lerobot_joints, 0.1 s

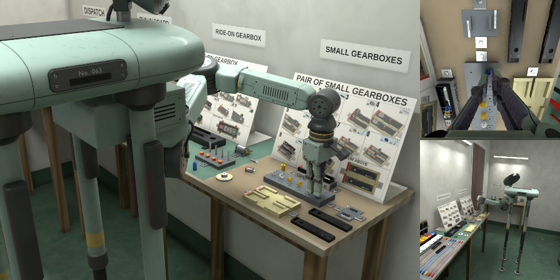R joints -40 106 90 115 76 83 16, 644 -137 46, 0 0 -100, -100 1 0, 8. Torso joints 608. Base. Camera -285 -774 628, 60 71 -37, 76 -65 -1
{"j1.pos": -40.5, "j2.pos": 105.9, "j3.pos": 90.0, "j4.pos": 115.4, "j5.pos": 75.6, "j6.pos": 83.3, "j7.pos": 16.4, "grip.pos": 7, "t1.pos": 608.3, "forward.pos": 0.0, "left.pos": 0.0, "turn_left.pos": 0.0}

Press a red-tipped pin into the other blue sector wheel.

{"j1.pos": -40.5, "j2.pos": 106.3, "j3.pos": 89.3, "j4.pos": 116.2, "j5.pos": 75.0, "j6.pos": 83.5, "j7.pos": 15.6, "grip.pos": 7, "t1.pos": 608.3, "forward.pos": 0.0, "left.pos": -0.1, "turn_left.pos": 0.0}
